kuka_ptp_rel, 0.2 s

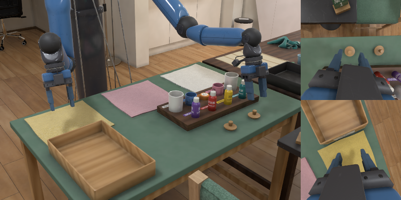R joints 29 0 131 7 -112 -15, 416 -377 877, 33 -6 -94, -18 -98 0, 60. L joints 7 46 54 6 -82 -17, 756 278 857, 33 -6 -94, -17 -98 0, 52. Torso joints 606. Base. Camera 1490 -761 1458, -72 52 -46, 59 81 -1

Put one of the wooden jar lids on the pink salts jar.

L: PTP_REL {A1 0.07, A2 -0.20, A3 -3.21, A4 0.08, A5 3.39, A6 -0.42}
